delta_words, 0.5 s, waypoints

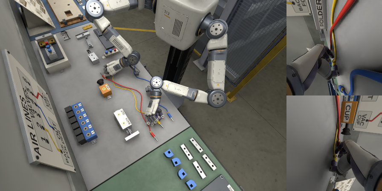R -208 840 686, -62 61 49, -62 -1 -79, 13, tips 16 27 106, 17 67 107, 6 43 74, -10 40 66, -21 39 60. L 114 839 322, 52 61 -60, 75 0 66, 14, tips 16 -26 106, 17 -68 108, 6 -43 74, -10 -40 66, -21 -39 60. Base. Camera 842, 3 86 51, 100 -4 0

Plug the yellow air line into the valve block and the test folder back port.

R up 1 tipaway 0 close 10t501505500i501491500m500500500r500501500l500500500 L up 1 near 1 tipaway 0 close 11t501494500i501511500m500499500r500499500l500500499 B500500500
